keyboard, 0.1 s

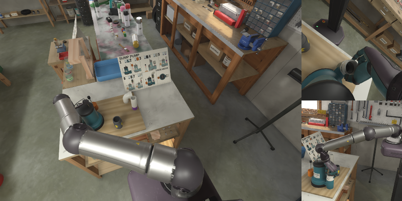R -400 795 380, -2 97 22, 39 21 -90, 30, tips 16 16 124, 14 77 125, 6 45 63, -10 43 56, -21 42 51. Base. Camera 1765, 0 79 61, 100 0 0

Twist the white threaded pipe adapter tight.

> e12 x15
